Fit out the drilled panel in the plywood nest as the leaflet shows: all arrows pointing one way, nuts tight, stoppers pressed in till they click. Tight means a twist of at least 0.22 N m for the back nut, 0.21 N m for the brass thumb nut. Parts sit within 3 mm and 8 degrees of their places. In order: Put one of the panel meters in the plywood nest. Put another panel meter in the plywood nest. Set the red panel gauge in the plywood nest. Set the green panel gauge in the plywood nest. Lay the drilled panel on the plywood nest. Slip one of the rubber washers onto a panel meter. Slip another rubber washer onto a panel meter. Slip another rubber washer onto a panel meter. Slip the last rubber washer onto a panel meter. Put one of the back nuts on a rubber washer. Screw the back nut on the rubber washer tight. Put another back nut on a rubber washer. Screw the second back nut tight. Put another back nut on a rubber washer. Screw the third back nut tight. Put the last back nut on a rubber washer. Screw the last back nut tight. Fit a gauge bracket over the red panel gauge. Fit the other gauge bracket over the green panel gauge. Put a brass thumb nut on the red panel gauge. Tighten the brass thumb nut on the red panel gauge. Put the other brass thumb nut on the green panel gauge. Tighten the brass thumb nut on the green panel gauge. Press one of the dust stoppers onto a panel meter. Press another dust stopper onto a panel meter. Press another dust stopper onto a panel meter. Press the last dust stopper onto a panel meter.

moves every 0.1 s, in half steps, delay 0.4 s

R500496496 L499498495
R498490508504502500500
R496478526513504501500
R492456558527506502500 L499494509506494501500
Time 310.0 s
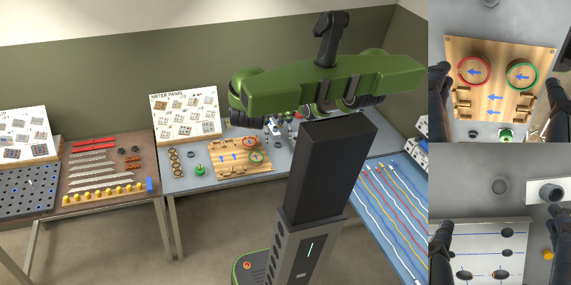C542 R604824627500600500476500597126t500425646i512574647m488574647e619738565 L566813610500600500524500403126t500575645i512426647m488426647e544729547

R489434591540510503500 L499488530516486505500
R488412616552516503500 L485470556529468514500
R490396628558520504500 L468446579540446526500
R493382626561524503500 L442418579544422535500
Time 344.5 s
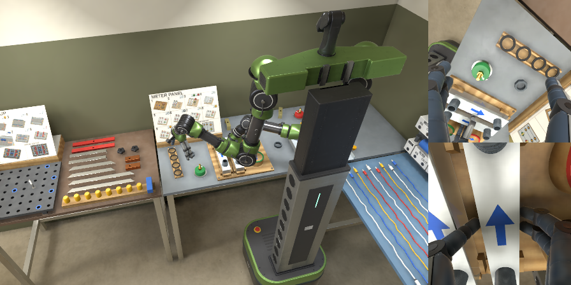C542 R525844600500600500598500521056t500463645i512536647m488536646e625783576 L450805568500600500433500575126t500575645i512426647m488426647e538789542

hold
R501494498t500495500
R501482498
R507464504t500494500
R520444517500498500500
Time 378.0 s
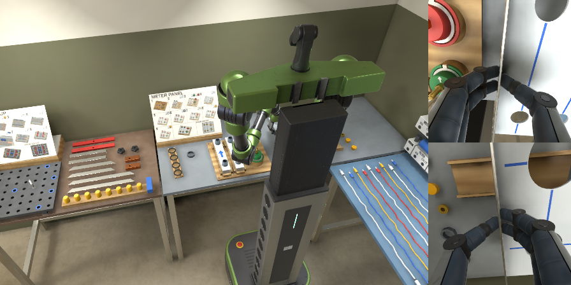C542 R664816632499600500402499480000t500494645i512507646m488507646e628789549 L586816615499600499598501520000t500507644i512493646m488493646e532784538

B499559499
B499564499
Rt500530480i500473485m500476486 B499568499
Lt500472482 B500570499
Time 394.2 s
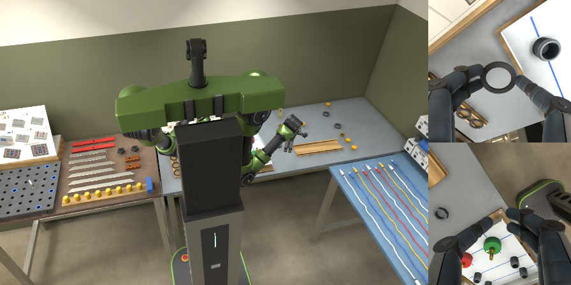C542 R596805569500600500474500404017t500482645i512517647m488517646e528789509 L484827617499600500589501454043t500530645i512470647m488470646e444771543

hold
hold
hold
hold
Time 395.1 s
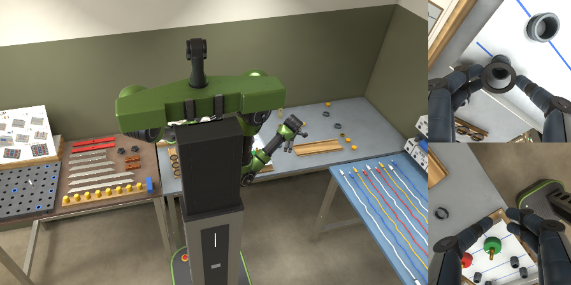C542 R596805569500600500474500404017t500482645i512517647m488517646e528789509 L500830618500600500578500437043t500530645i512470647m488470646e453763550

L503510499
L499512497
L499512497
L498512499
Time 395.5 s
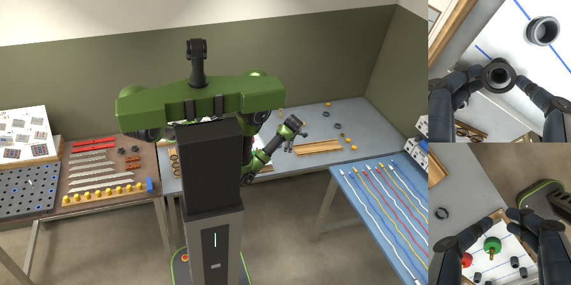C542 R596805569500600500474500404017t500482645i512517647m488517646e528789509 L501831619500600500578500437043t500530645i512470647m488470646e453762551

L498512499
L499512497
L499512497
L499512497
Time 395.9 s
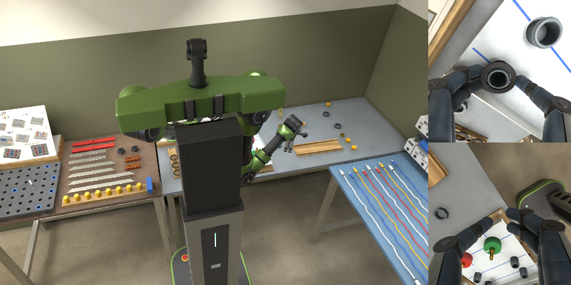C542 R596805569500600500474500404017t500482645i512517647m488517646e528789509 L501833619500600500577500436043t500530645i512470647m488470646e454761551

L498512496
hold
hold
hold
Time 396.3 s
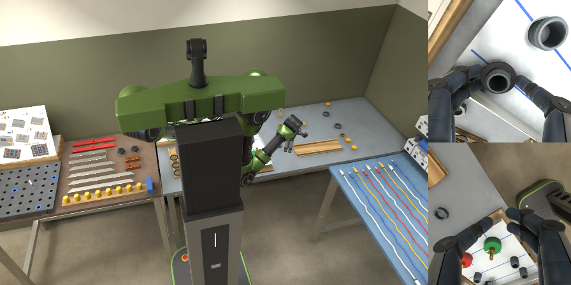C542 R596805569500600500474500404017t500482645i512517647m488517646e528789509 L501836619500600500577500436043t500530645i512470647m488470646e454760552

hold
L499498497t500497500i500503500m500502500
Lt500499500i500500501m500501500
Lt500501500i500498500m500498500
L499496497t500503500i500497500m500497500
L499488497t500504500i500496500m500496500
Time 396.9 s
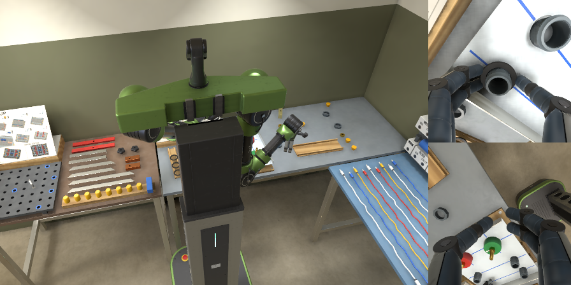C542 R596805569500600500474500404017t500482645i512517647m488517646e528789509 L501837619500600500577500436043t500530645i512470647m488470646e454760552

L498474496t500508500i500492500m500492500
L490454489500496500500t500508500
L475440479500490500500
L447444453500476500500
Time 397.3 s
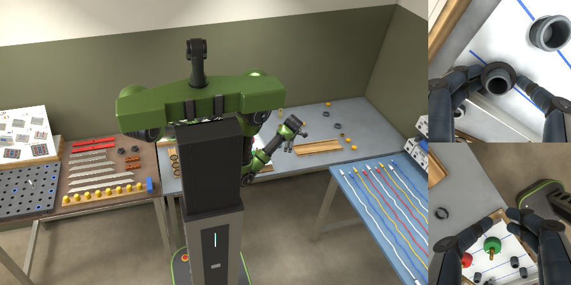C542 R596805569500600500474500404017t500482645i512517647m488517646e528789509 L501837619500600500577500436047t500532645i512468647m488468646e454760552

L417454428500462500500
L392470404500452500500m500499500
L379480394500446500500
L375490389497442501500
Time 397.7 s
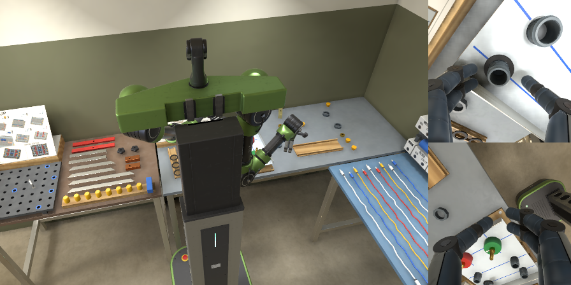C542 R596805569500600500474500404017t500482645i512517647m488517646e528789509 L500831618500600500578500438062t500540645i512461647m488461646e453763549

L373494388497440501500
L373498388497440501500
L375502389499440502500
L376512390499440502500
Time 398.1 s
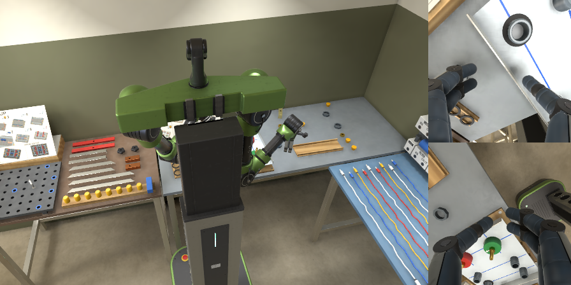C542 R596805569500600500474500404017t500482645i512517647m488517646e528789509 L486825606501600501590500457064t500541645i512461647m488461646e442778531

L379526394500442500500
L392540404500448500500
L409548419499458502500
L433544440499468502500
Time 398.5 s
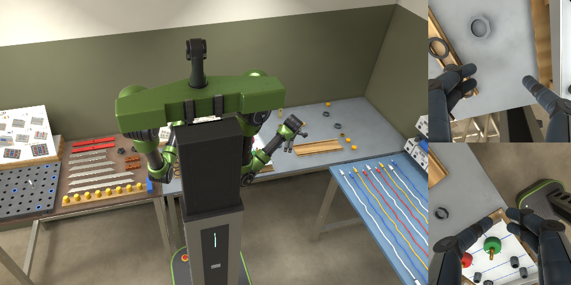C542 R596805569500600500474500404017t500482645i512517647m488517646e528789509 L466825589501600500599500488064t500541645i512460647m488460646e431788508

L454536459499478502500
L475522476
hold
hold
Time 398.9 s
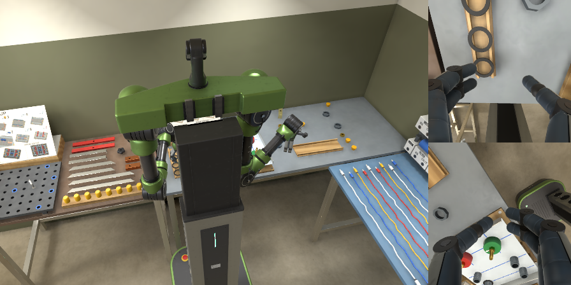C542 R596805569500600500474500404017t500482645i512517647m488517646e528789509 L448830573501600501598499517064t500541645i512460647m488460646e427789485

hold
hold
L498518499
L497538498t500494500i500504500m500504500
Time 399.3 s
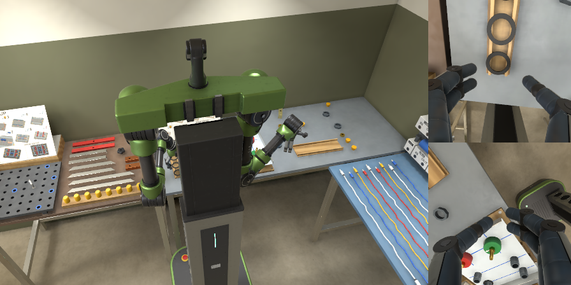C542 R596805569500600500474500404017t500482645i512517647m488517646e528789509 L442835568500600500596500527064t500541645i512460647m488460646e428789478

L497562498500498500500t500498500i500502500m500502500
L497574498t500492499i500506499m500506499
L498568499t500501500i500500499m500501500
L498554499i500499500m500499500
L499532497
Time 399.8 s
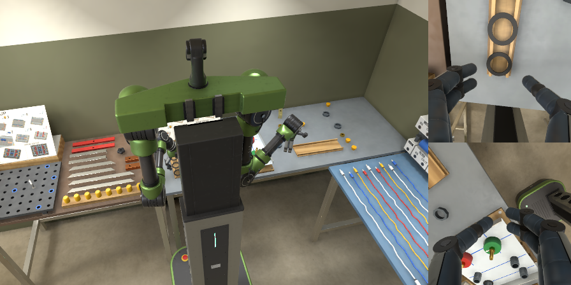C542 R596805569500600500474500404017t500482645i512517647m488517646e528789509 L442837568500600500596500527062t500540645i512461647m488461646e428789478

L499516497
hold
hold
hold
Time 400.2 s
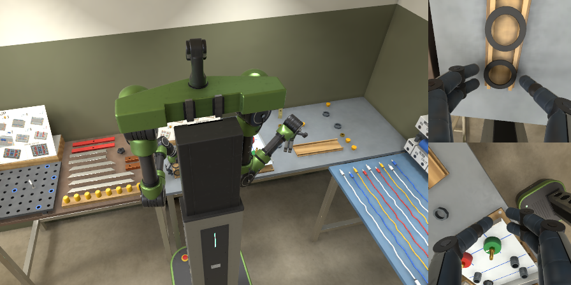C542 R596805569500600500474500404017t500482645i512517647m488517646e528789509 L442847568500600500596500528055t500536645i512464646m488464646e428789478

hold
hold
L500500500
hold
hold
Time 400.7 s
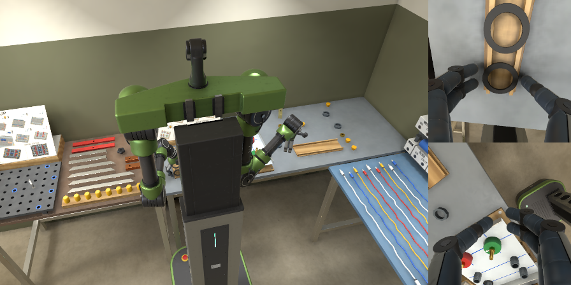C542 R596805569500600500474500404017t500482645i512517647m488517646e528789509 L442850568500600500596500528059t500539645i512463647m488463646e428789477

L500498500
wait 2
Lt500495500i500505500m500505500
hold
Lt500495500i500505500
Lt500495500i500505500m500505500
Lm500503500
Lt500486496i500511497m500511498
Lt500498500i500502500m500501500
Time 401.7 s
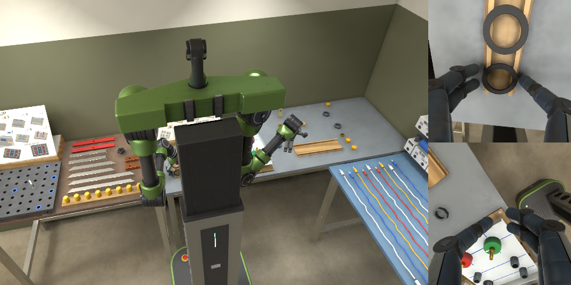C542 R596805569500600500474500404017t500482645i512517647m488517646e528789509 L442850569500600500596500528053t500535645i512466647m488466646e428789478

Lt500494499i500505499m500505499
L499492497t500490498i500508499m500509499
L499478497i500507499m500508499
L499450497t500491498i500507499
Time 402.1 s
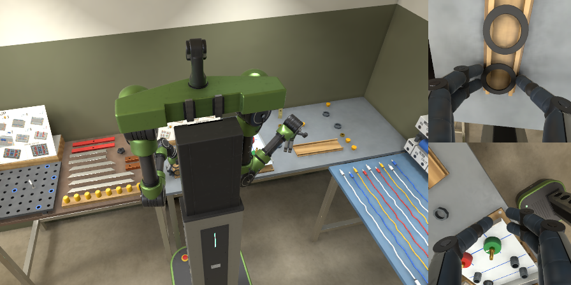C542 R596805569500600500474500404017t500482645i512517647m488517646e528789509 L442850569500600500596500528045t500531645i512470647m488469646e428789478

L500418500t500493499i500505499m500506499
L513396501500506500500t500495499i500504499m500505499
L537388501500516500500t500497499i500503499m500504499
L572406503500530500500t500497500m500503500
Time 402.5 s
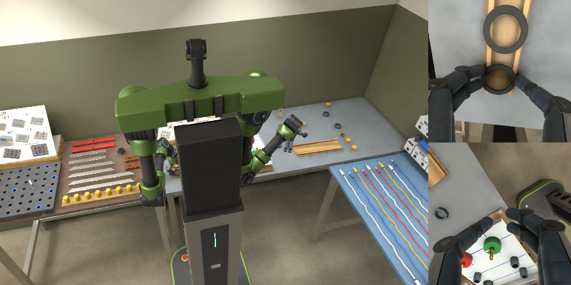C542 R596805569500600500474500404017t500482645i512517647m488517646e528789509 L442849569500600500596500528042t500530645i512471646m488470647e428789478

L609440504500546500500i500502500
L638470507498556499500t500495499i500503499m500504499
L652488506498562499500i500503500m500505499
L659496505498566499500t500496499m500504499
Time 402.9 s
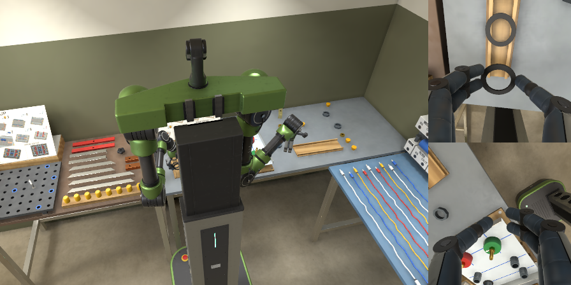C542 R596805569500600500474500404017t500482645i512517647m488517646e528789509 L444835569500600500597500525043t500530645i512471646m488470647e427789479

L661498506498566499500
L662498505498568499500
L661498506499566497500
L655498505499564497500
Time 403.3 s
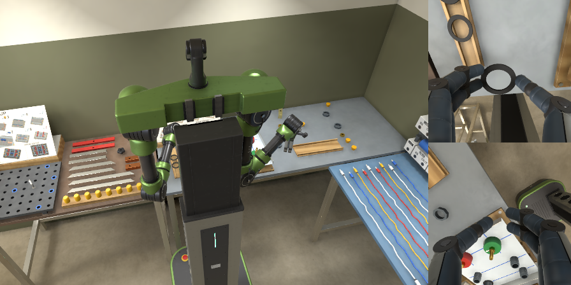C542 R596805569500600500474500404017t500482645i512517647m488517646e528789509 L463827570499600500600501498043t500530645i512471646m488470647e427789488

L641500504499558497500t500497499i500502499
L610506502499546497500
L574516500501530498500t500497500
L540518498501516498500t500495499i500504499m500505499
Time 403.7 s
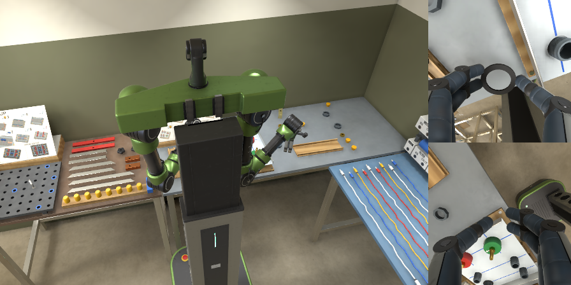C542 R596805569500600500474500404017t500482645i512517647m488517646e528789509 L488827571499600500593501463043t500530645i512471647m488469647e434788503

L517512498501508498500t500492499i500505500m500506499
hold
Lt500493499
L498500499t500495499i500504499m500505499
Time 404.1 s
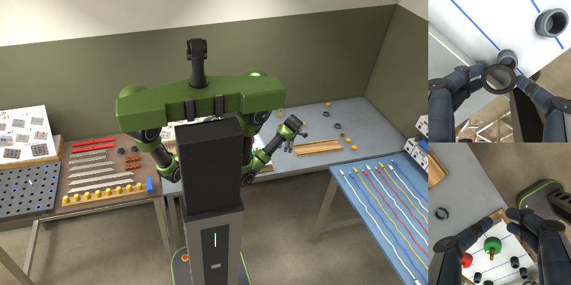C542 R596805569500600500474500404017t500482645i512517647m488517646e528789509 L507828572499600500579501439044t500531645i512471646m488470647e444785513

Lt500497499i500503499m500504499
Lt500498500i500502499m500503499
L500502500t500498500i500501500m500502500
L503504502t500496500i500502500m500504500
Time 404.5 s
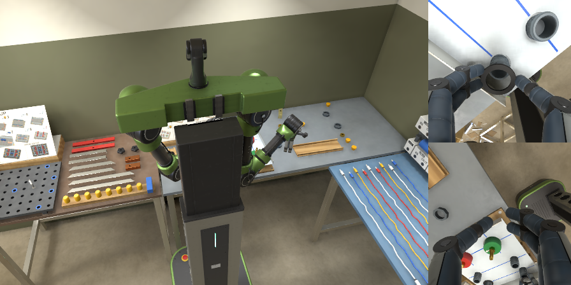C542 R596805569500600500474500404017t500482645i512517647m488517646e528789509 L510830572500600500577500436043t500530645i512471647m488470647e446784514

L506508506t500495499m500504499
L508508507t500496499m500504499
L506510506t500497499m500503499
L503510502t500498500m500502500
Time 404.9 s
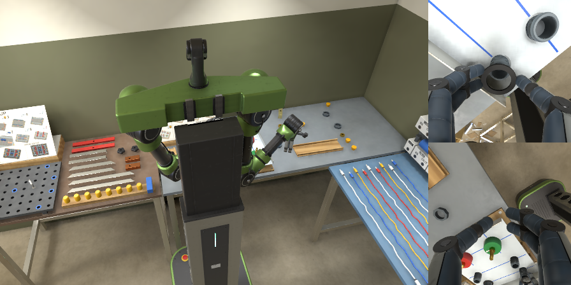C542 R596805569500600500474500404017t500482645i512517647m488517646e528789509 L510830572500600500577500436044t500531645i512471647m488470646e446784514

L501512498m500503500
L499512497m500504499
L498514496
L498514496i500501499m500502499
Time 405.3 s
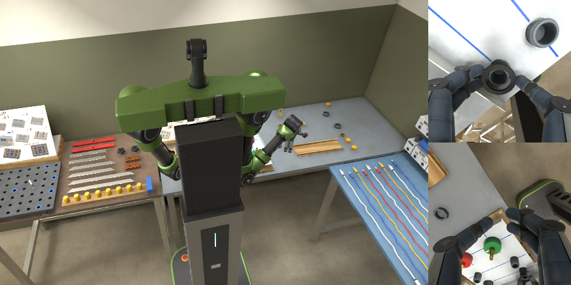C542 R596805569500600500474500404017t500482645i512517647m488517646e528789509 L511831574500600500577500436044t500530645i512471647m488469646e447784516

L498514496m500501500
L498512499t500498500
L498512499t500497499m500503500
L498512499t500495499i500503500m500504499
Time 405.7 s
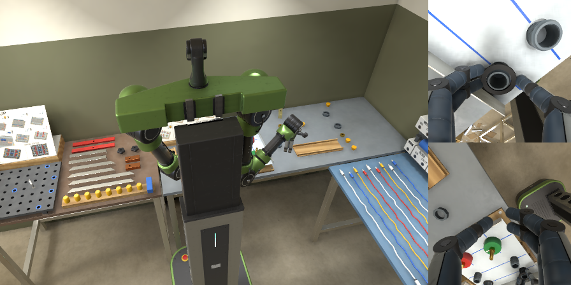C542 R596805569500600500474500404017t500482645i512517647m488517646e528789509 L511833574500600500577500436044t500531646i512471647m488470646e447784516

L499510497
Lt500496499
hold
Lt500498500i500502500
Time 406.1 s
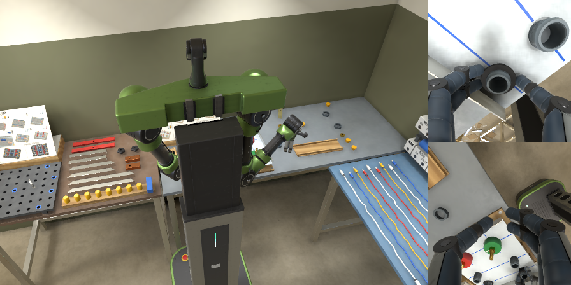C542 R596805569500600500474500404017t500482645i512517647m488517646e528789509 L511836574500600500577500436044t500531646i512470646m488469646e447784515

Lt500497500
Li500503500
Lt500498500i500502500m500503500
Lt500499500i500501500m500501500
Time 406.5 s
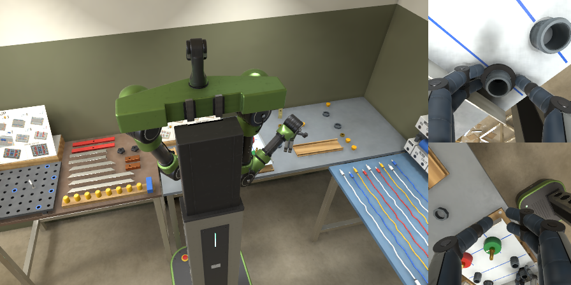C542 R596805569500600500474500404017t500482645i512517647m488517646e528789509 L511837574500600500577500436043t500530645i512471647m488469646e447784515

L498500499t500501500i500499500m500499500
Lt500503500i500497500m500498500
L498498499t500504500i500496500m500496500
L499488497t500506500i500493500m500494500
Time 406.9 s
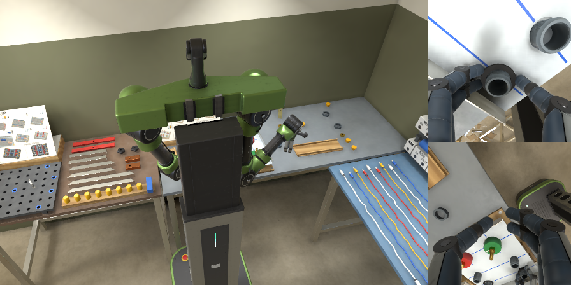C542 R596805569500600500474500404017t500482645i512517647m488517646e528789509 L511837574500600500577500436044t500530646i512471647m488469646e447784515

L497472498500498500500t500511500i500489500m500493500
L487448499500496500500t500507500i500492500
L467436501500488500500i500496500
L429438507500474500500
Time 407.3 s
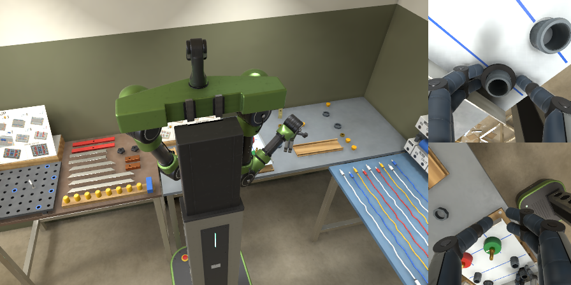C542 R596805569500600500474500404017t500482645i512517647m488517646e528789509 L511837574500600500577500436048t500533646i512469647m488467646e447784516

L393454512500460500500
L364472515500448500500
L348488515500442500500
L340496515500440500500
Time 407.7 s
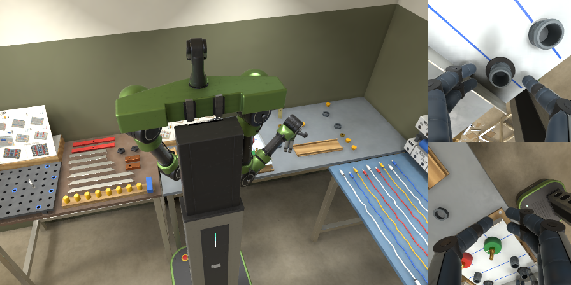C542 R596805569500600500474500404017t500482645i512517647m488517646e528789509 L510831574500600500578500438064t500541646i512460647m488461646e446784515

L339498517500438500500
L339498517500438500500
L339500517501438503500
L339504517501438503500
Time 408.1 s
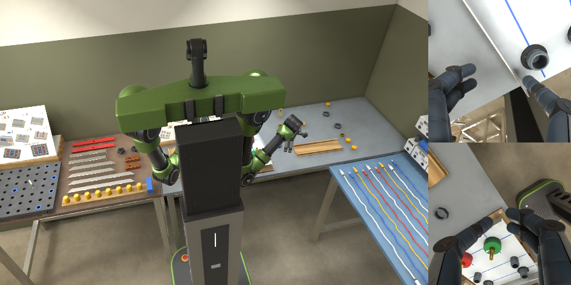C542 R596805569500600500474500404017t500482645i512517647m488517646e528789509 L491825577500600500591500459064t500541646i512460647m488460646e437787508

L346514517501442503500
L366534514501450503500
L396552511501462503500
L429556507501474503500
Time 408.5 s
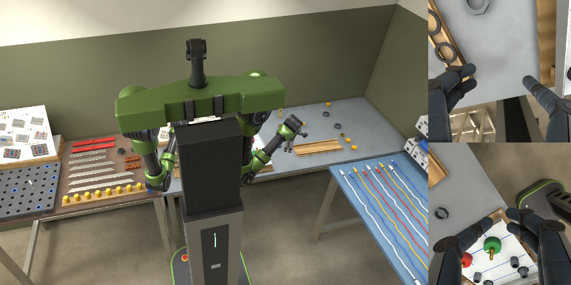C542 R596805569500600500474500404017t500482645i512517647m488517646e528789509 L466825580501600500600499492064t500541646i512460647m488460646e429789499

L457546502501484503500
L478528501
hold
hold
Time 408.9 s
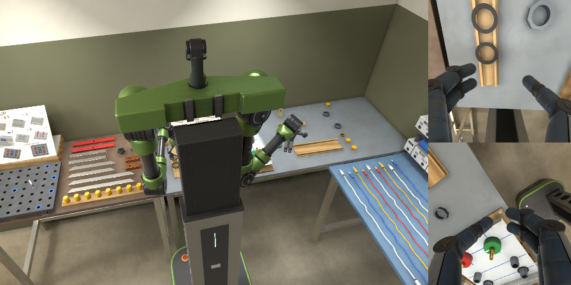C542 R596805569500600500474500404017t500482645i512517647m488517646e528789509 L444829582501600500598499521064t500541646i512460647m488460646e427789494

L499500497
hold
Lt500498500i500502500m500502500
L499512497t500496500i500503500m500503500
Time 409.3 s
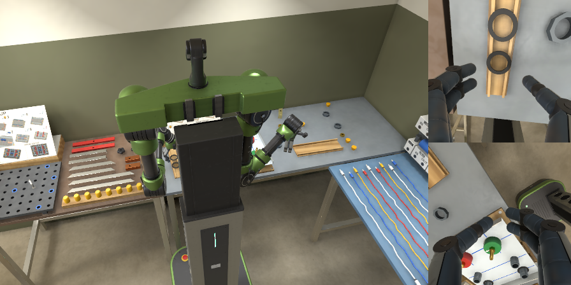C542 R596805569500600500474500404017t500482645i512517647m488517646e528789509 L438835583500600500596500527064t500541646i512460647m488460646e427789493

L498528499t500499500i500501500m500501500
L498552499501500498500t500495500i500504500m500504500
L498570499t500499500i500501500m500501500
L499570497t500501500
L499558497t500502500m500499500
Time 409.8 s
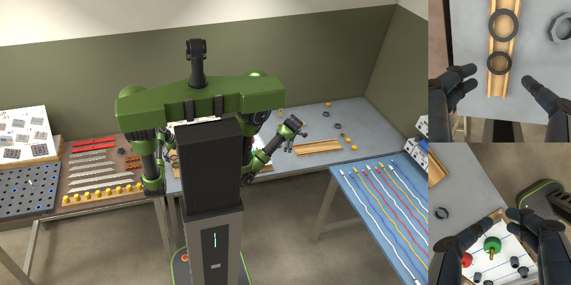C542 R596805569500600500474500404017t500482645i512517647m488517646e528789509 L438836583500600500596500527060t500539646i512461647m488462646e427789493

L499538497
hold
hold
hold
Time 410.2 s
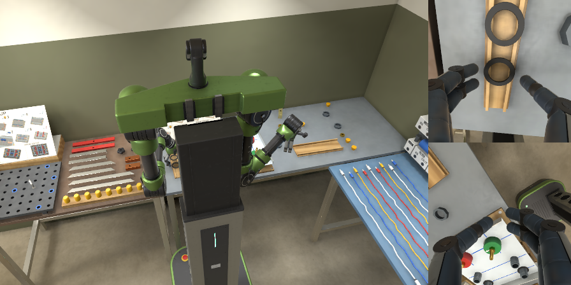C542 R596805569500600500474500404017t500482645i512517647m488517646e528789509 L438846583500600500596500527058t500538646i512463647m488464646e427789492

hold
Lt500495500i500505500m500505500
hold
Lt500495500i500505500m500505500
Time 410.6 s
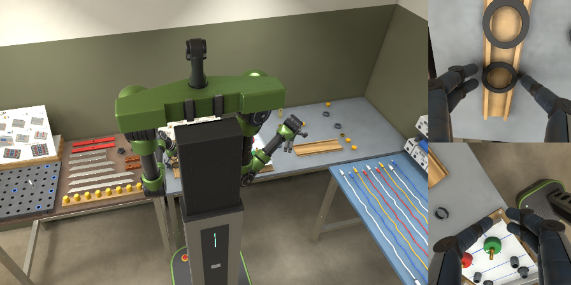C542 R596805569500600500474500404017t500482645i512517647m488517646e528789509 L438850583500600500596500527059t500539646i512463647m488463646e427789492

Lt500498500i500501500m500501500
Lt500489498i500508499m500508499
Lt500499500i500501500m500501500
Lt500490498i500509499m500508499
Lt500489497i500510498m500509498
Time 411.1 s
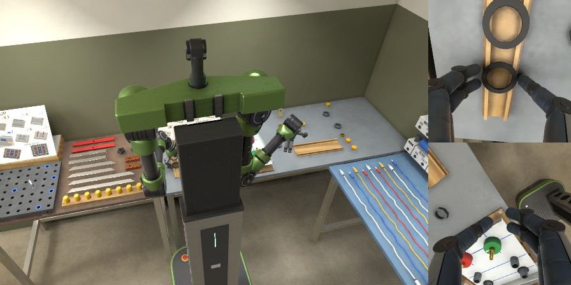C542 R596805569500600500474500404017t500482645i512517647m488517646e528789509 L438850583500600500596500527050t500534646i512467647m488467646e427789492

L498494499t500490497i500508498m500508498
L498480499t500491498m500507499
L504460500t500494499i500506499m500505499
L519430507
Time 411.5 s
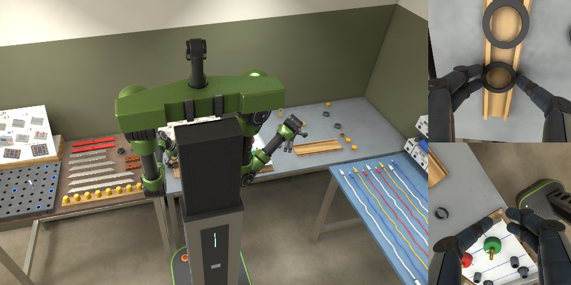C542 R596805569500600500474500404017t500482645i512517647m488517646e528789509 L438850583500600500596500527044t500531645i512469647m488470646e427789492

L541406517t500495499
L568390531m500504499
L592390540500502500500i500505499
L615404549
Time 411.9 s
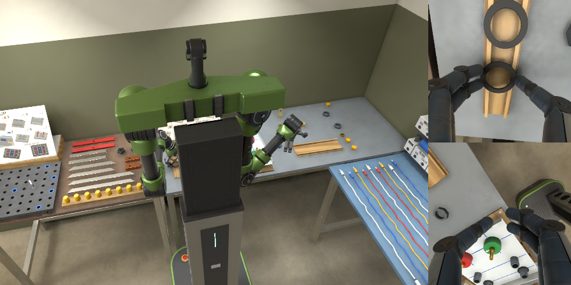C542 R596805569500600500474500404017t500482645i512517647m488517646e528789509 L438847583500600500596500527043t500530645i512470647m488470646e427789492

L632426556
L642454562498502499500
L650476565498504499500
L653488567
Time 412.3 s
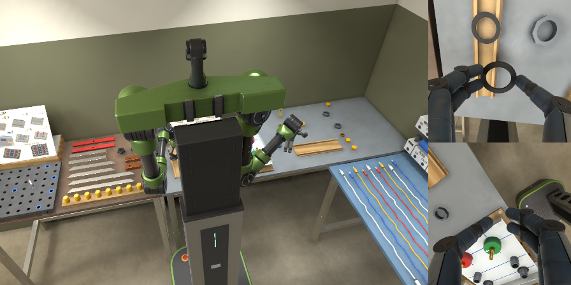C542 R596805569500600500474500404017t500482645i512517647m488517646e528789509 L447832588500600501596500527043t500530645i512470647m488470646e428789497

L653496567501504498500
L653498567
L653502567
L651510567501502498500
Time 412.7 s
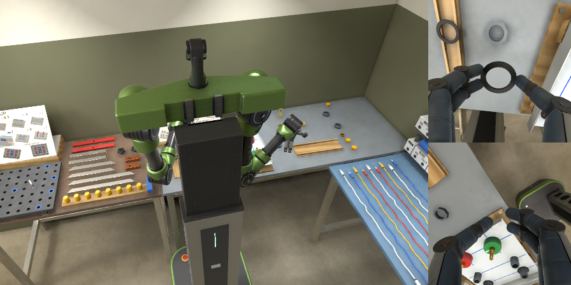C542 R596805569500600500474500404017t500482645i512517647m488517646e528789509 L468823597500600500597501526043t500530645i512470647m488470646e432787511

L645518564
L632524559503504499500
L612526550
L578528534504502498500
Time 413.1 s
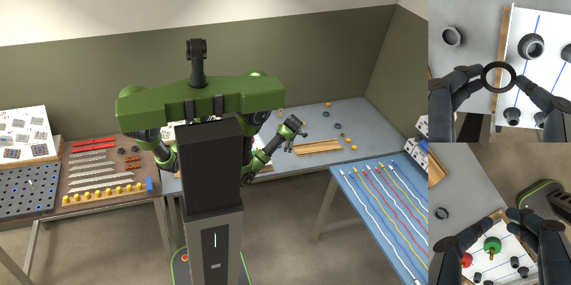C542 R596805569500600500474500404017t500482645i512517647m488517646e528789509 L493823608500600499597501524043t500530645i512470647m488470646e443781526

L544526519
L518520508
hold
hold
